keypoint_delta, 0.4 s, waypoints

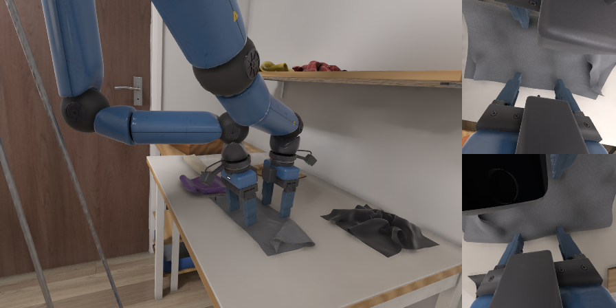R 148 312 671, 0 100 0, -48 0 88, 70. L 55 312 621, 20 97 11, 49 0 -87, 70. Base. Camera 336, 2 25 97, 100 -8 0

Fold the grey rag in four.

R500508500500501500500501500 L500506500 B500500500
